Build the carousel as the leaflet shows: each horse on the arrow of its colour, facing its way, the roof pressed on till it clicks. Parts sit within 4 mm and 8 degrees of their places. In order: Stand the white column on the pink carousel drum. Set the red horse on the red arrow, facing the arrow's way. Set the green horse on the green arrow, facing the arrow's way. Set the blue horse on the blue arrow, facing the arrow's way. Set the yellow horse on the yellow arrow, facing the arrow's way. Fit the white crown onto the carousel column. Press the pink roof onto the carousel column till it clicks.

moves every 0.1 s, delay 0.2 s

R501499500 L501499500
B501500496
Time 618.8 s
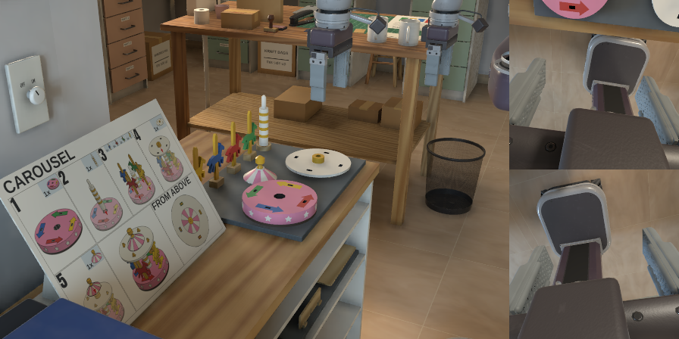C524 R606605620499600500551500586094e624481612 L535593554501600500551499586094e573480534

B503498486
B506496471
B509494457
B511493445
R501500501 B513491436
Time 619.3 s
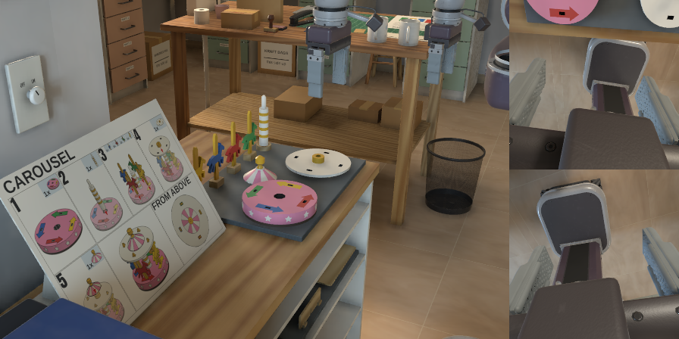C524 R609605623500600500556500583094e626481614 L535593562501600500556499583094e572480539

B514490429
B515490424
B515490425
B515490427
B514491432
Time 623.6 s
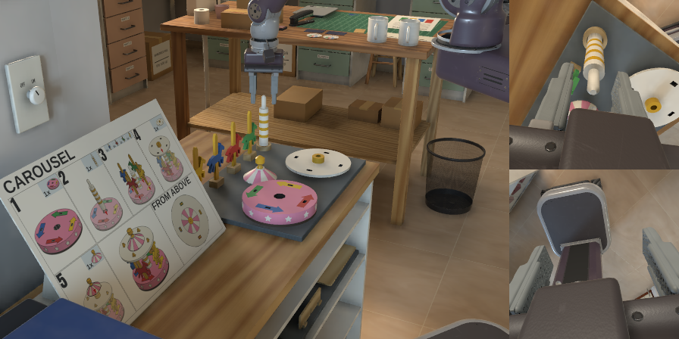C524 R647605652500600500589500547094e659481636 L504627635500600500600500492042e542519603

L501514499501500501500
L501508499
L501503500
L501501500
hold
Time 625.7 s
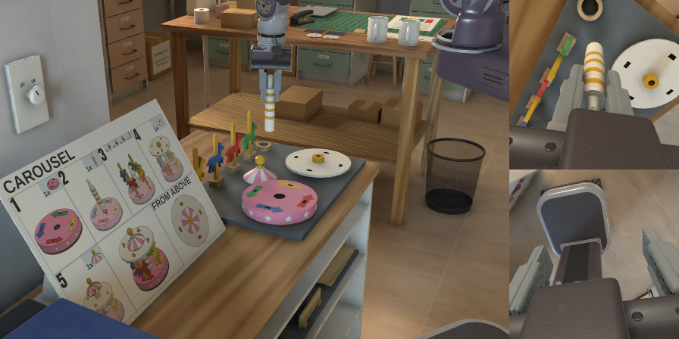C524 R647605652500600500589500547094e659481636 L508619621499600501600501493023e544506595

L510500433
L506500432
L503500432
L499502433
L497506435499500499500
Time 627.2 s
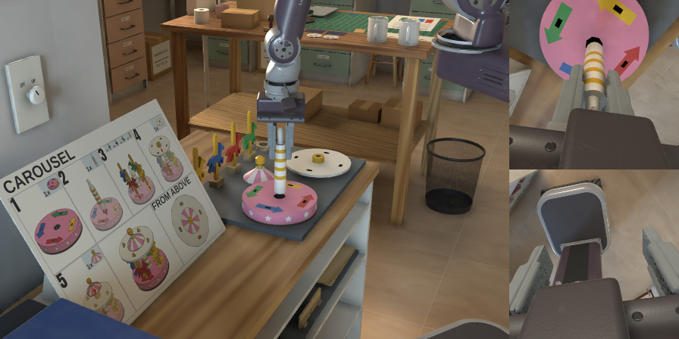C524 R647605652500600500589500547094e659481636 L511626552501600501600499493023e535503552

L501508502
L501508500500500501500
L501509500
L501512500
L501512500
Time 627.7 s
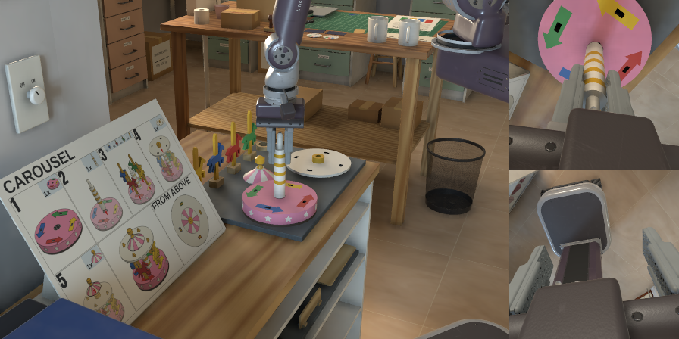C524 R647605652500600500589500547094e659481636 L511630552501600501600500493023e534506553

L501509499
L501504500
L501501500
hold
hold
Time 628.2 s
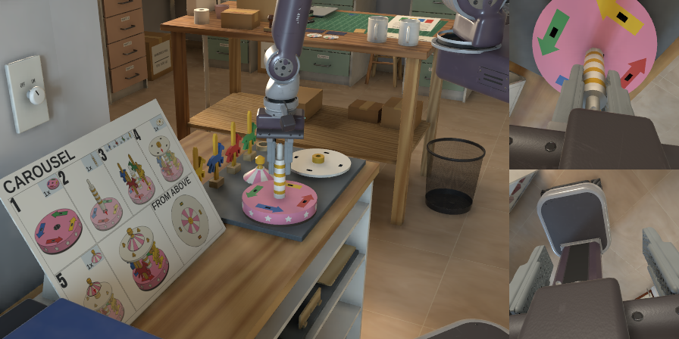C524 R647605651500600500589500547094e659481636 L511635552500600501600500493023e532511553

L501499500500500500519
hold
hold
hold
hold
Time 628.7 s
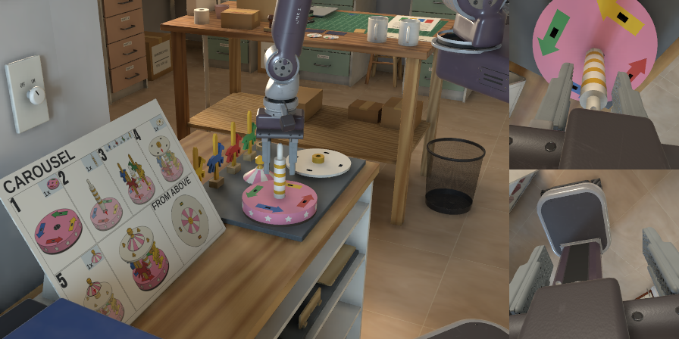C524 R647605651500600500589500547094e659481636 L511635553500600500600500493042e532511553

L501499499
hold
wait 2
L502489500
L501478503
L499468514500502500500
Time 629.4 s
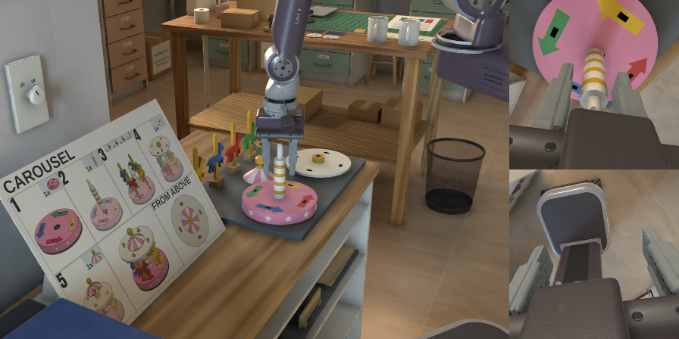C524 R647605652500600500589500547094e659481636 L511635552500600500600500493042e532511553

L496463527500504500500
L492466542500507500500
L488474553500511500482
L481484557500514500500
L475493556500515500500
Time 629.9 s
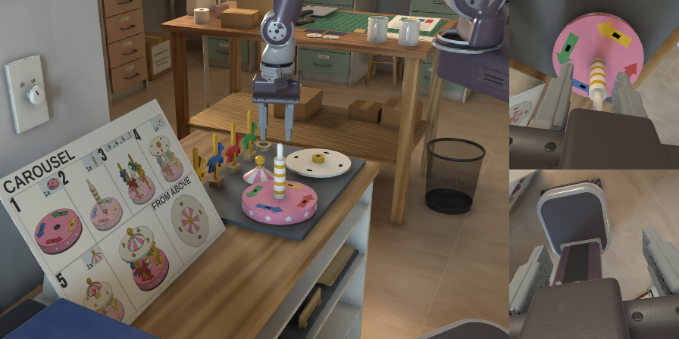C524 R647605651500600500589500546094e659481636 L508619566500600500599500485042e538499560

L468497553500515500500
L463499548501514500500
L464504540501511500500
L470509531501508501500
L481512518
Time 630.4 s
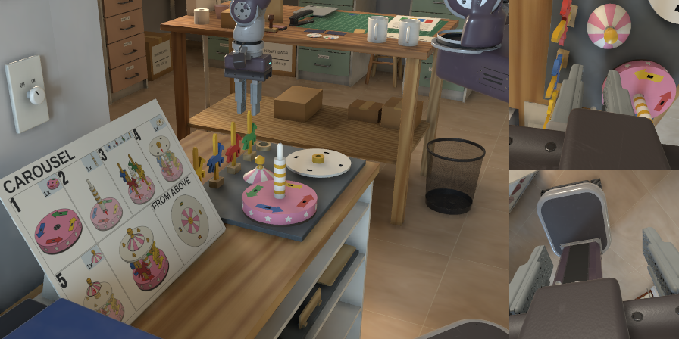C524 R647605652500600500589500547094e659481636 L492617593500600499592499460024e536504577

L491512509501502501500
L497508503
hold
hold
hold
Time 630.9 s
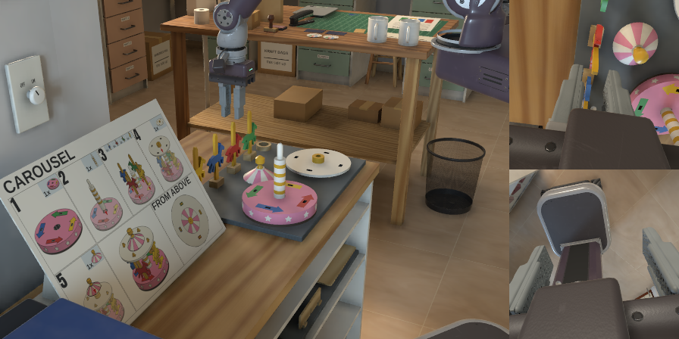C524 R647605651500600500589500546094e659481636 L485622600500600500589500455024e531515582

L502506500
L503515500
L502523500
L501525500
L501523500
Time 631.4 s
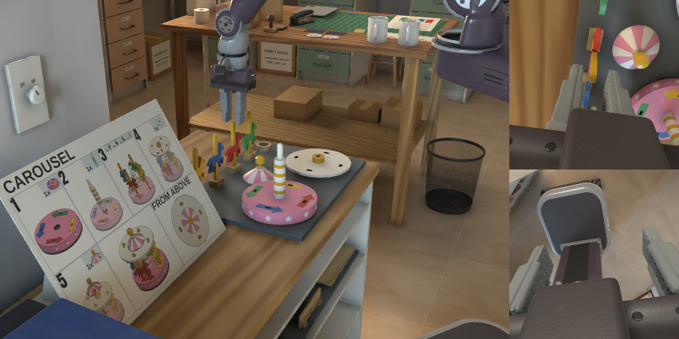C524 R647605652500600500589500547094e659481636 L486627600500600500589500455024e531518582

L501518500
L501511499
L501505499
hold
hold
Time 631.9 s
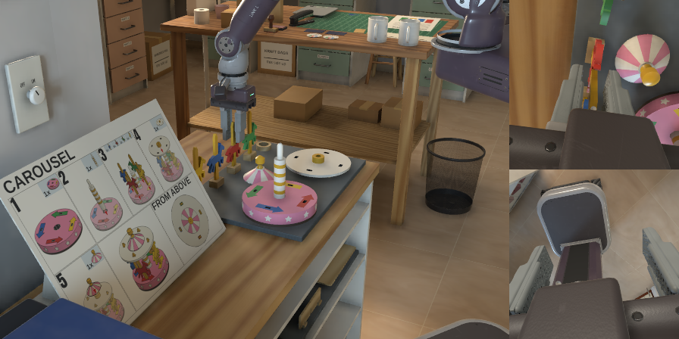C524 R647605652500600500589500547094e659481636 L485637600500600500589500455024e529527583

L501499500500500500476
hold
hold
hold
hold
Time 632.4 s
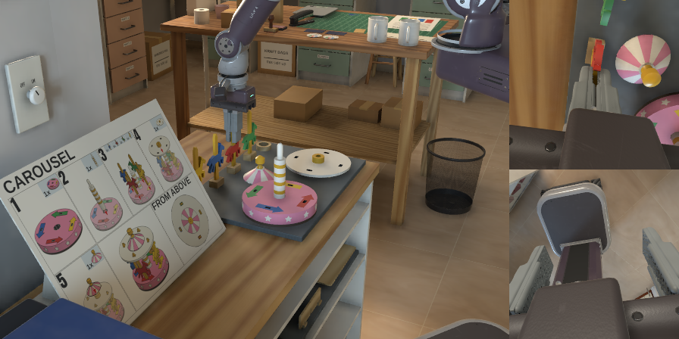C524 R647605652500600500589500547094e659481636 L485637600500600500589500455005e529527583

hold
L501488499
L502476499
L507462498
L514454494
L529455487
L543462479
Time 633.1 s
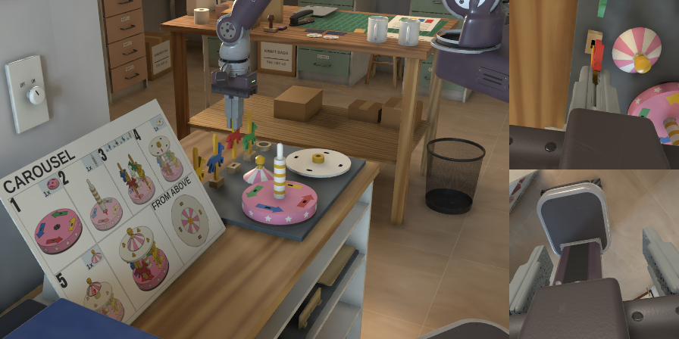C524 R647605652500600500589500547094e659481636 L487626600499600500589501455005e531519582

L551471472
L553477465
L550484458
Re500500499 L544489451e516473474
L535495444
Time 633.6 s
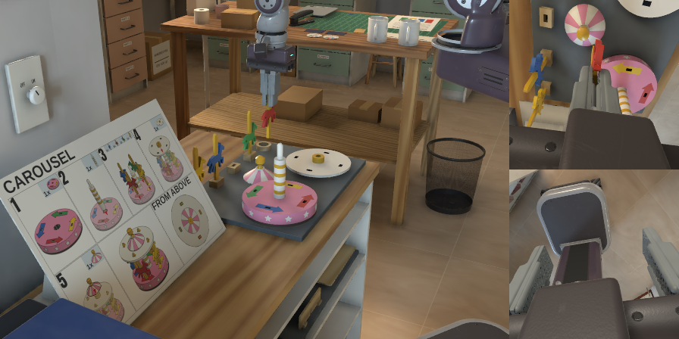C524 R647605652500600500589500547094e659481636 L509610586499600500589501455005e543494575

L526501440
L518513439
L512524443
L508534456
L505537470
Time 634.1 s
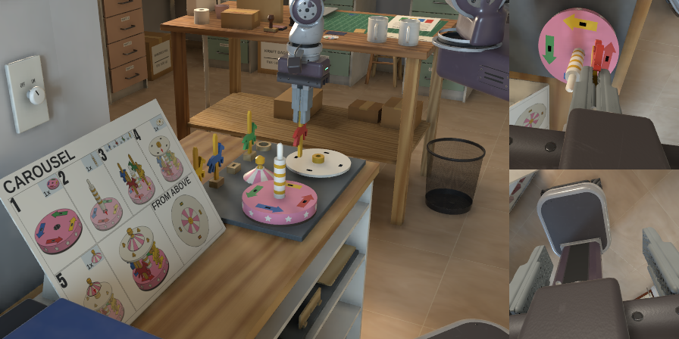C524 R647605651500600500589500546094e659481636 L523611557500600501589501455005e548487558

L502531484
L502521493
L502510498
hold
hold
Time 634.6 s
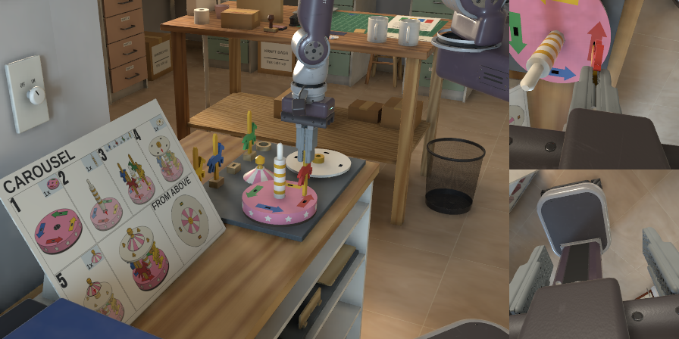C524 R647605651500600500589500547094e659481636 L524626546500600500589500455005e539500548

hold
L500503499500499499500
L500506500
L501507500
L501507500
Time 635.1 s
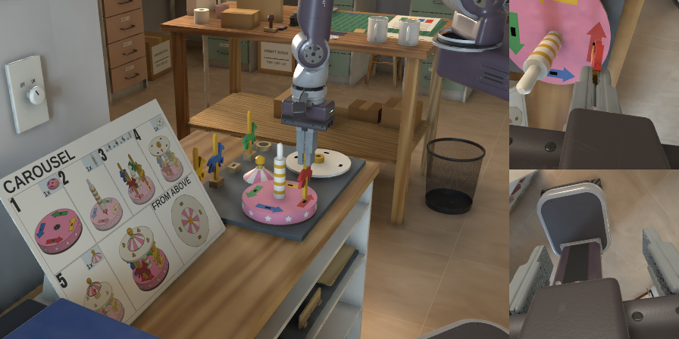C524 R647605651500600500589500547094e659481636 L524628546501600500590499456005e538501547

L502510500
L502512500
L501512500
L501509500
L501505500
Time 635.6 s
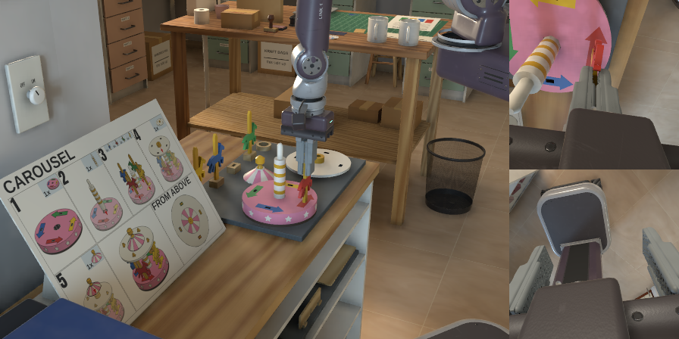C524 R647605651500600500589500547094e659481636 L524633546501600500590499456005e536506547

hold
hold
L501500500500500500519
hold
hold
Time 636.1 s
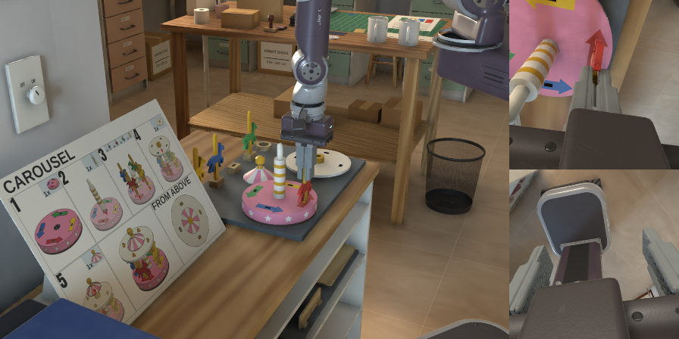C524 R647605651500600500589500547094e659481636 L524635546501600500590499456005e535509547

hold
hold
hold
hold
hold
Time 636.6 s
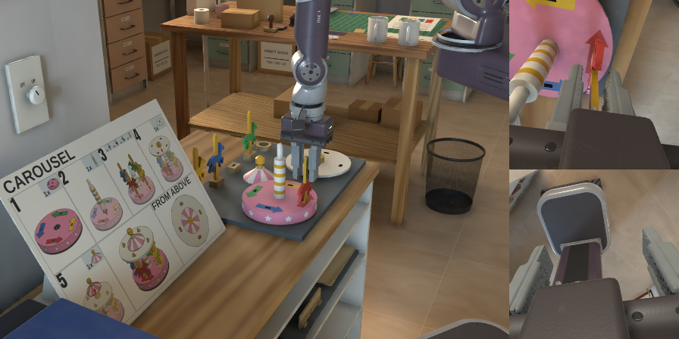C524 R647605651500600500589500547094e659481636 L524636546501600500590499456024e535509547

L501488500
L501476500
L501464503
L501459509
L498469524
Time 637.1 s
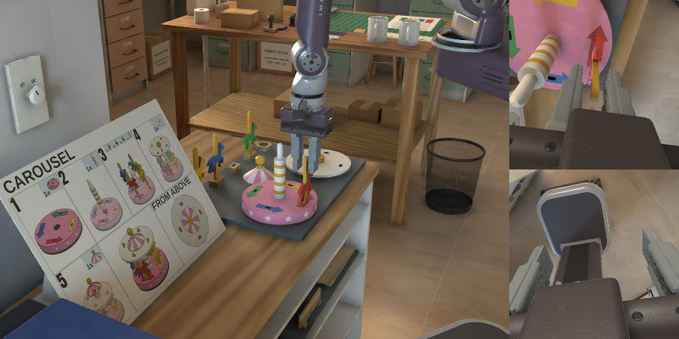C524 R647605651500600500589500547094e659481636 L524629546501600500590499456024e537504547

L495485540
L490495554
L487499562
L485499566
L482499565
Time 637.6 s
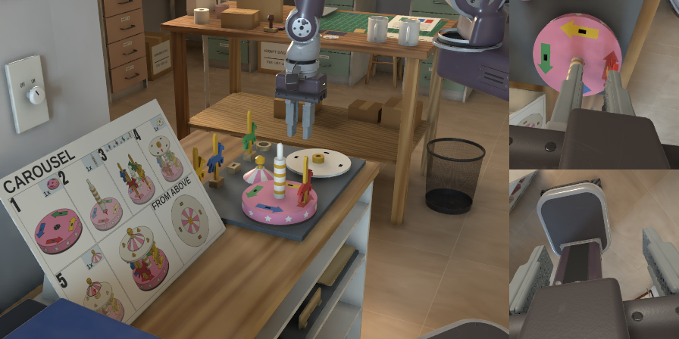C524 R647605651500600501589500546094e659481636 L521619564501600499590499456024e542494560

L478499563
L474499561
L469499559
L466499557
L469500550
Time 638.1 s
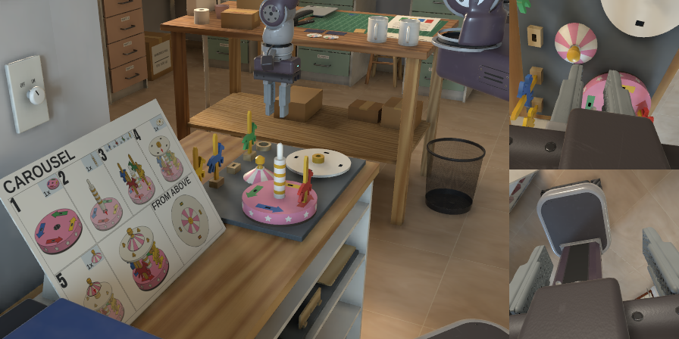C524 R647605652500600501589500547094e659481635 L509619597501600499590498456024e541500581

L473502541
L482506526
L491509514
L497506506501500502500
hold
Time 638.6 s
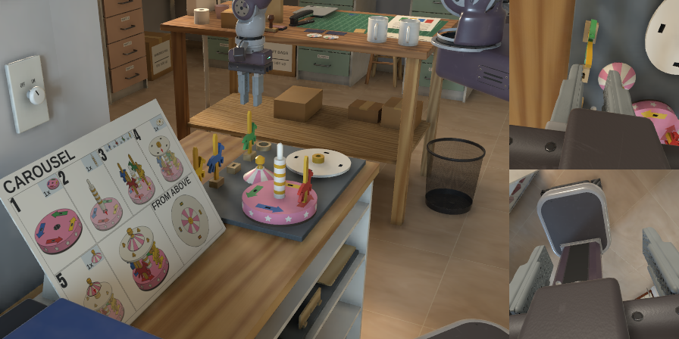C524 R647605652500600500589500547094e659481635 L495621618502600499590498456024e537513592

hold
L501507500501501500500
L501516500
L501523500
L501525500
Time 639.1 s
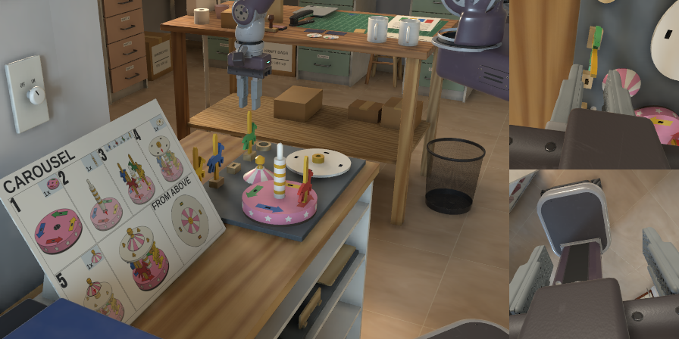C524 R647605652500600500589500547094e659481635 L495624619501600500589500455024e537516593

L501524500
L501519500
L501511500
L501505499
hold
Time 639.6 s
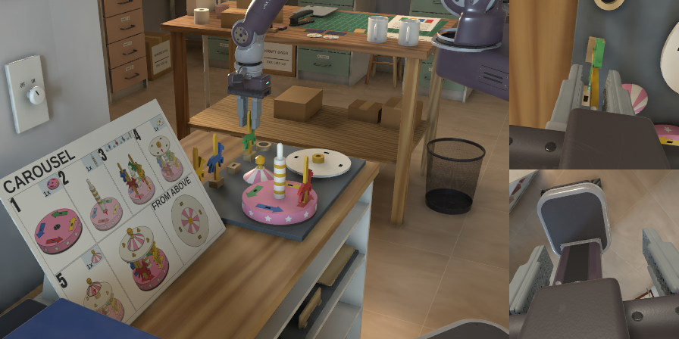C524 R647605652500600500589500547094e659481635 L495637619501600500589499455024e534526595

hold
L501499500500500501476
hold
hold
hold
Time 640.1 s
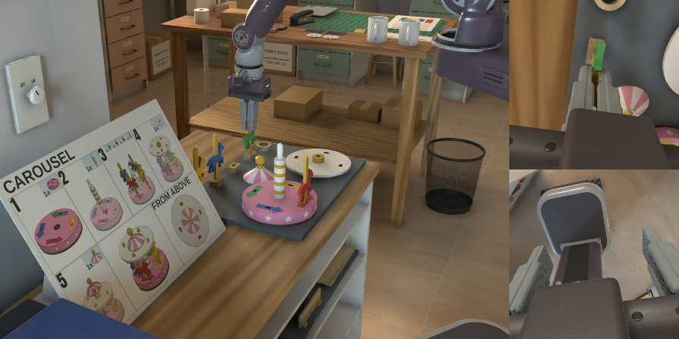C524 R647605652500600500589500547094e659481635 L495637619500600500589500455005e534527595

hold
hold
L501488500
L501476499
L501463495500496500500
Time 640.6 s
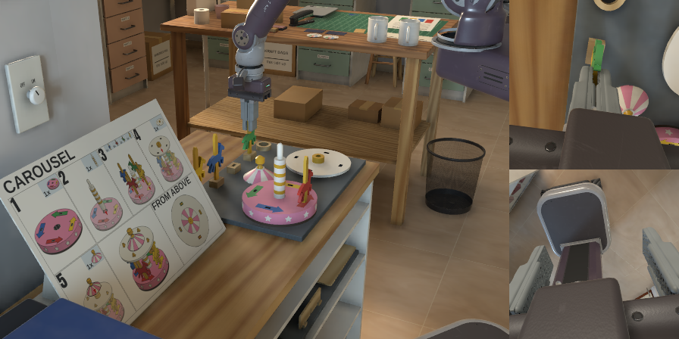C524 R647605652500600500589500547094e659481635 L495637619500600500589500455005e534527595

L502457488501489500500
L504461475500475499500
L504472464500461499500
L504484463500454499500
L504491466500451499500
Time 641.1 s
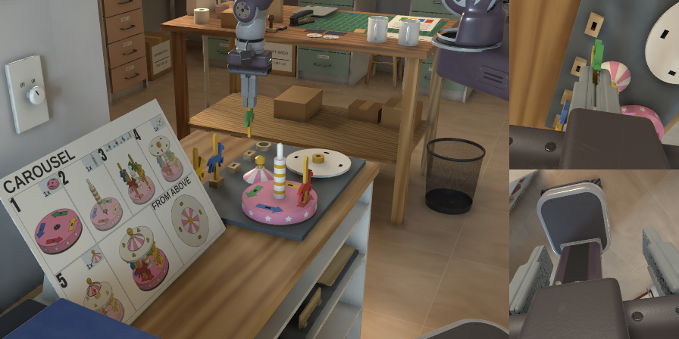C524 R647605652500600500589500547094e659481635 L495621614499600501596501472005e537512590

L503496469500451499500
L503498471500451499500
L504499472500452499500
L503499473500452500500
L503499473500452500500
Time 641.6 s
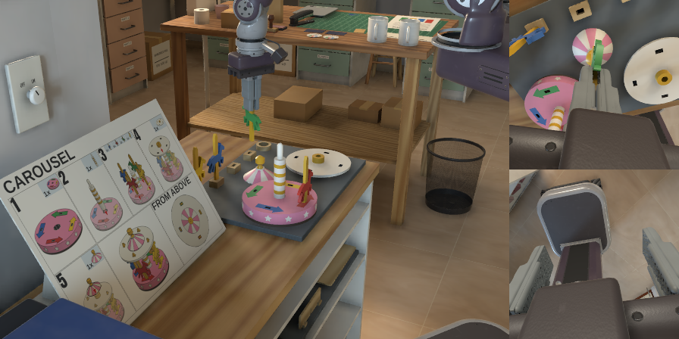C524 R647605652500600500589500546094e659481636 L496616596500600501578499562005e537504580

L503499474500452500500
L503499473500452499500
L503499474500452499500
L503499472500451500500
L503500471500452500500
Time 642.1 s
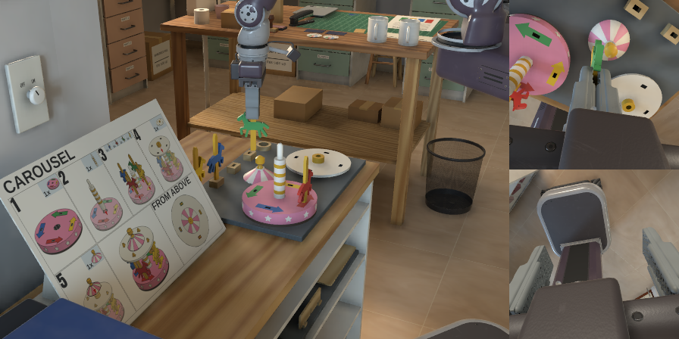C524 R647605652500600500589500547094e659481636 L497616582501600501502499600005e536502572

L503503469500452500500
L503507467500453500500
L503514467500460499500
L502519470500467500500
L502519480499480500500
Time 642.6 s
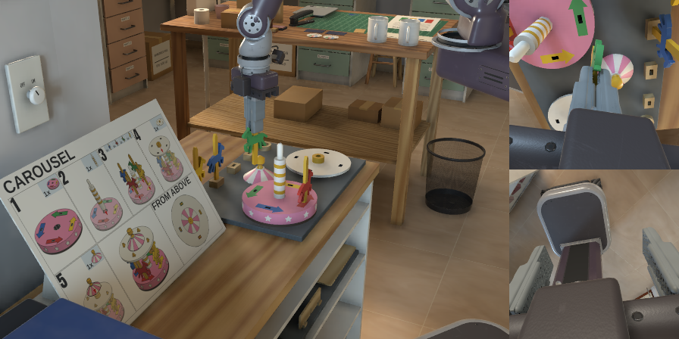C524 R647605652500600500589500546094e659481636 L498619566501600501425500566005e535501562

L502516490499491500500
L501509497
L501502500500500501500
hold
hold
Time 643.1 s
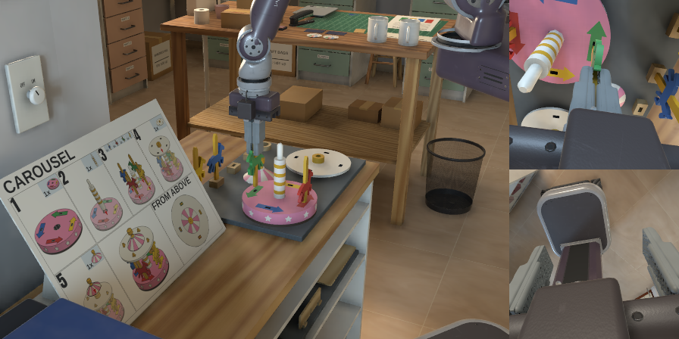C524 R647605652500600500589500546094e659481636 L498627559501600501411501545005e532508557

L501502499
L501505498
L501507498
L501507499
L501510500
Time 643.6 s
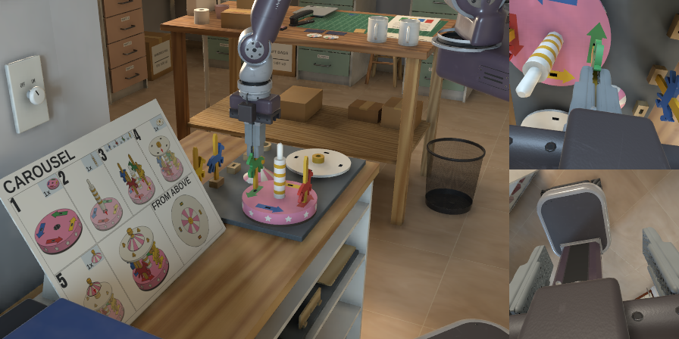C524 R647605652500600500589500547094e659481636 L498629558501600501411500545005e531509557

L501512500
L501512500
L501509500
L501505500
hold
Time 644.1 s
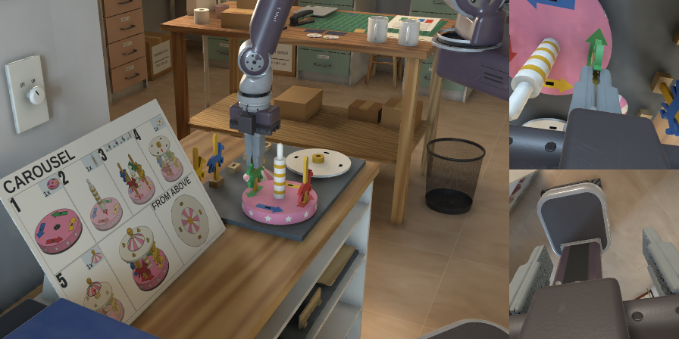C524 R647605652500600500589500547094e659481636 L498635558501600501411500545005e529514557

hold
hold
L501499500500499500519
hold
L501499500500500500500
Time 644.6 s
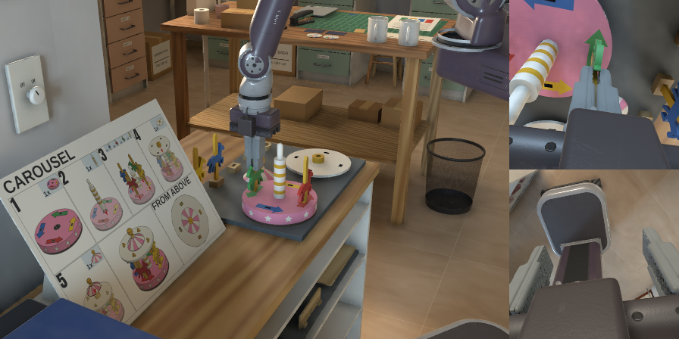C524 R647605652500600500589500547094e659481636 L498636558501600501411500545005e529515557

hold
hold
hold
L502489499
L502478499
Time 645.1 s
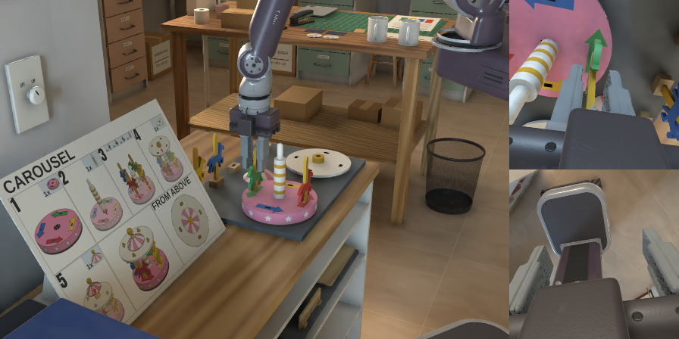C524 R647605652500600500589500546094e659481636 L498636558501600501411500545024e529515557

L501467500
L499462502
L490468511
L479479521
L468490532
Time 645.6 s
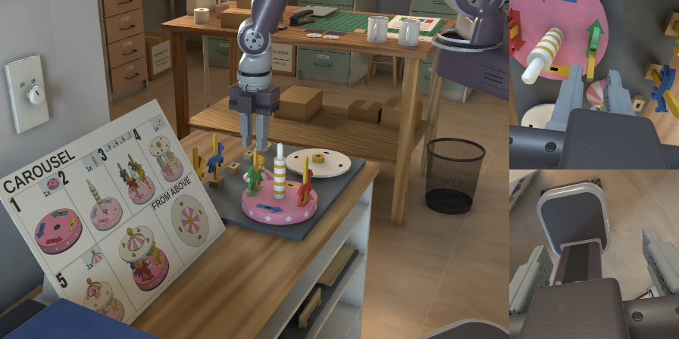C524 R647605652500600500589500547094e659481636 L497622559500600501411500545024e533506557

L462497539
L464500538
L470502531500500501500
L481506520
L490508510
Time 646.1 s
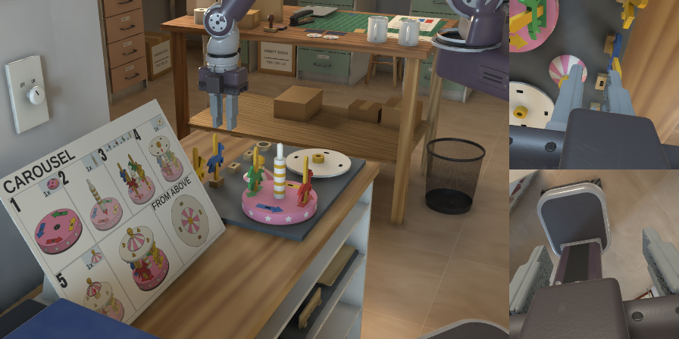C524 R647605652500600500589500547094e659481636 L480619577501600500411501545024e529511567

L496506504
hold
hold
hold
L501506499500500501500
L501514500
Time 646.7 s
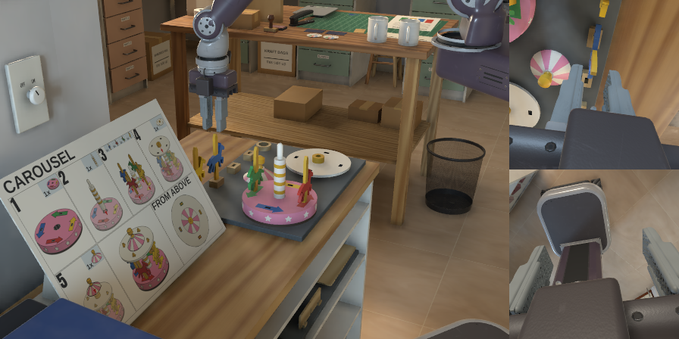C524 R647605651500600500589500547094e659481636 L476622581501600500411500545024e527518570

L501523500
L501526500
L501524499
L501518499500501501500
L502511500
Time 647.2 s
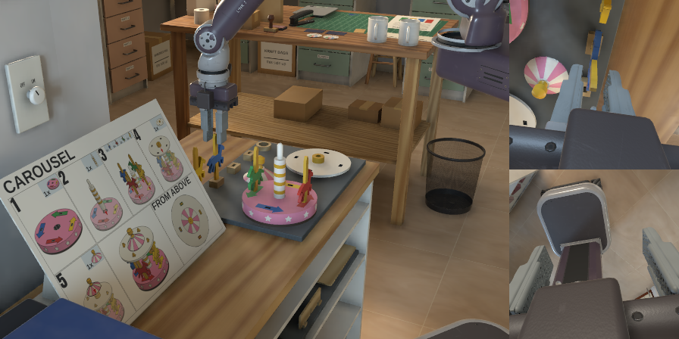C524 R647605652500600500589500547094e659481636 L476631581500600500411500545024e525525570

L502505500
hold
hold
L501498500500500500476
hold
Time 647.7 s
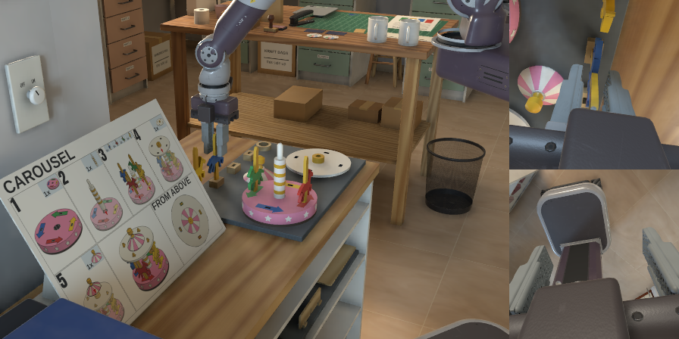C524 R647605652500600500589500546094e659481636 L476637581500600500411500546024e524530571

hold
hold
L501499499
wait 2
L501489500
L501478499
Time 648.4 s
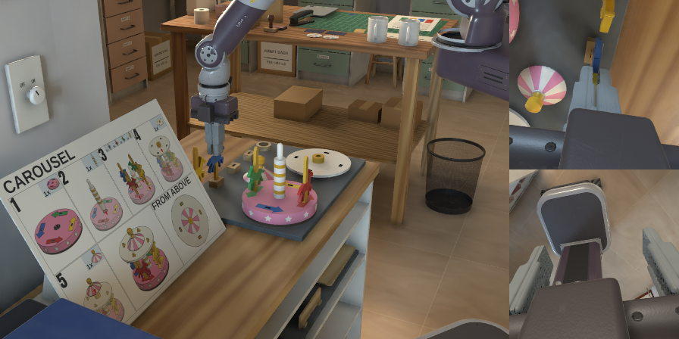C524 R647605652500600500589500547094e659481636 L476637581500600500411500546005e524530571

L503463494500502500500
L505453487500506500500
L509450475499516500500
L513454463499527499500
L517463457499537499500
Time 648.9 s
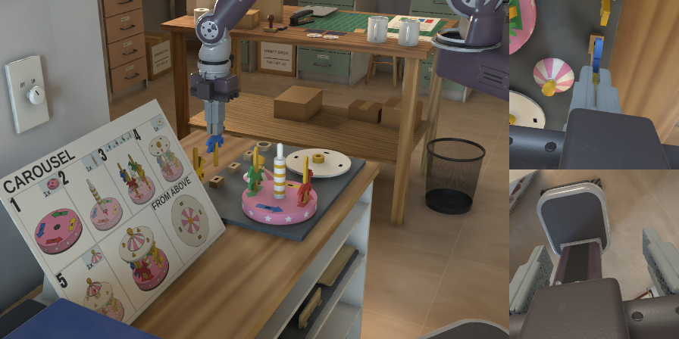C524 R647605652500600500589500547094e659481636 L476624579499600500413499549005e527518569

L519473457499543499500
L523482459499546499500
L525488463499547499500
L530494465499547499500
L534502467499546499500
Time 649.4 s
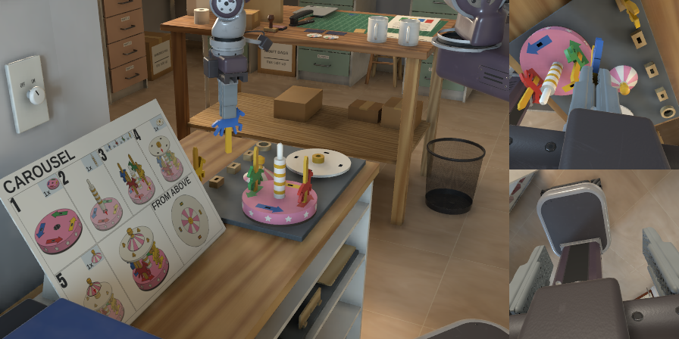C524 R647605651500600500589500547094e659481636 L485606557499600501469499595005e534500557

L537518470499541499500
L535532474499534499500
L526540481499522500500
L516539489500511500500
L508529495500504500500
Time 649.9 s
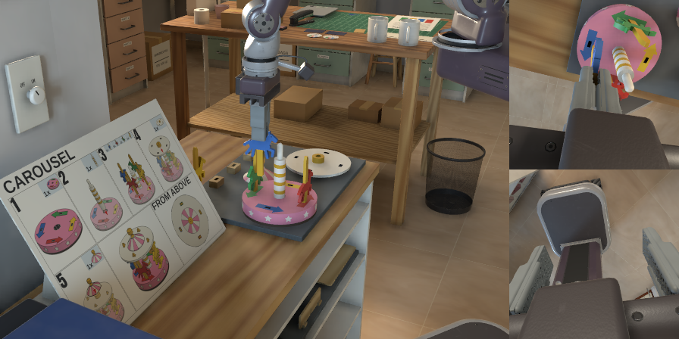C524 R647605651500600500589500546094e659481636 L502615541500600501540499592005e539497547

L504519498
L502508500
L502502500
hold
hold
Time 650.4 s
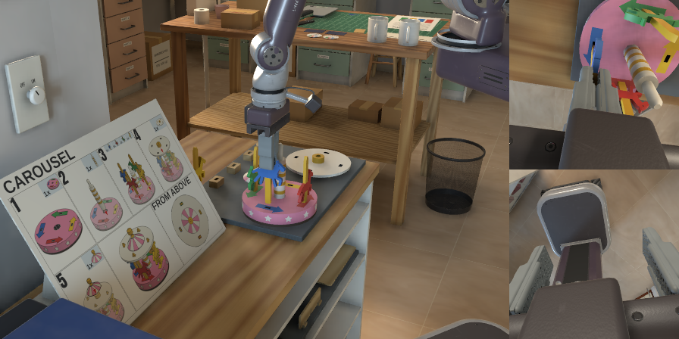C524 R647605651500600500589500546094e659481636 L505626539500600501545499589005e535506544

L500502500
L499506500
L500508500
L501507500
L501509500
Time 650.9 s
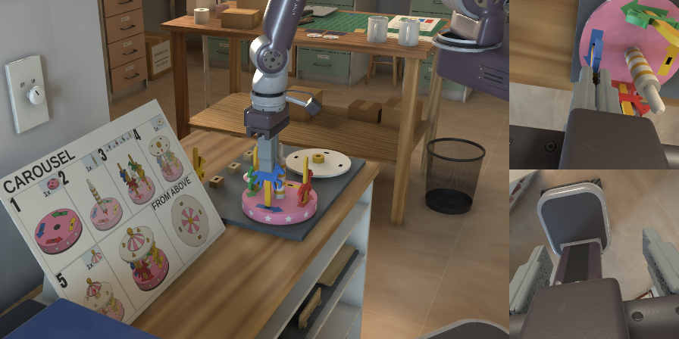C524 R647605651500600500589500547094e659481636 L504628539500600501545499589005e534507544

L501512500
L501512500
L501510500
L501505500
hold
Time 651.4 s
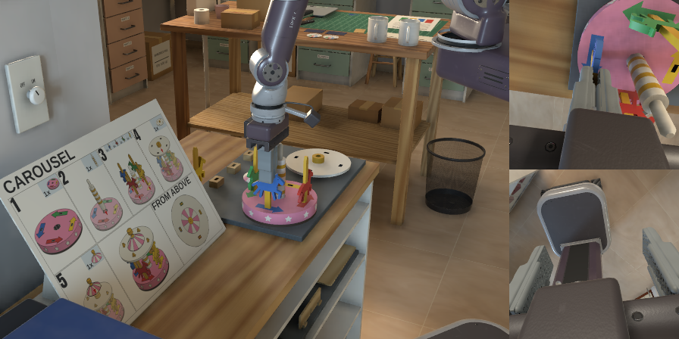C524 R647605651500600500589500546094e659481636 L504634539500600501545499589005e532512543

hold
L501499500500500500519
hold
hold
hold
